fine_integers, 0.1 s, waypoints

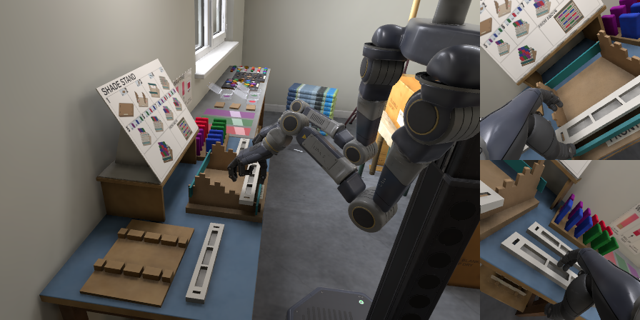R 406 -442 33, 4 0 -100, 100 -3 4, 70, tips 15 4 124, 24 89 125, 6 90 125, -10 40 66, -21 39 60. L 449 -48 124, 3 1 -100, -100 2 -3, 70, tips 15 -4 124, 24 -89 125, 6 -89 125, -9 -40 63, -21 -38 59. Base. Camera 391 799 644, 9 -88 -47, -99 -13 5
40557,-44200,3332,22279,21706,405,7033,1460,414,12395,2364,8943,12515,646,8951,12508,-982,4046,6605,-2124,3868,5973,44934,-4849,12424,-21803,22208,-312,7015,1485,-390,12416,2393,-8884,12524,645,-8927,12506,-942,-3950,6317,-2093,-3816,5947,0,0,0

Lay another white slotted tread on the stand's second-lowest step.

43066,-44305,3936,22231,21856,382,6958,1466,424,12397,2357,8886,12512,642,8934,12507,-985,4050,6555,-2041,3779,5984,45537,98,12668,-21719,22299,-251,7016,1493,-400,12420,2390,-8950,12515,639,-8922,12488,-949,-3941,6451,-2041,-3816,5950,13,32,1
